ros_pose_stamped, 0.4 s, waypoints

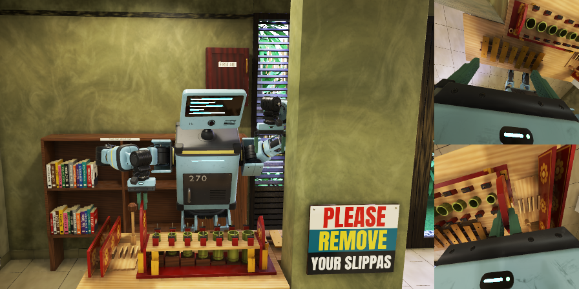R 537 -295 1012, 3 1 -100, 0 -100 -1, 11. L 430 265 1233, 0 0 -100, 0 -100 0, 110. Base. Camera 2088 -92 1538, -98 7 -17, 7 100 1
right_pose: {position: {x: 0.5373, y: -0.2945, z: 1.0116}, orientation: {x: -1.000, y: 0.001, z: -0.016, w: 0.006}}
right_gripper: {position: 0.0113}
left_pose: {position: {x: 0.4301, y: 0.2654, z: 1.2333}, orientation: {x: 1.000, y: 0.001, z: -0.001, w: 0.001}}
left_gripper: {position: 0.1100}
base: {forward: 0.0000, left: 0.0000, turn_left: 0.000}

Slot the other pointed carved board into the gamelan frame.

right_pose: {position: {x: 0.5407, y: -0.2939, z: 1.0097}, orientation: {x: -1.000, y: 0.001, z: -0.009, w: 0.005}}
right_gripper: {position: 0.0003}
left_pose: {position: {x: 0.4300, y: 0.2657, z: 1.2335}, orientation: {x: 1.000, y: 0.001, z: -0.001, w: 0.001}}
base: {forward: 0.0000, left: 0.0001, turn_left: 0.000}
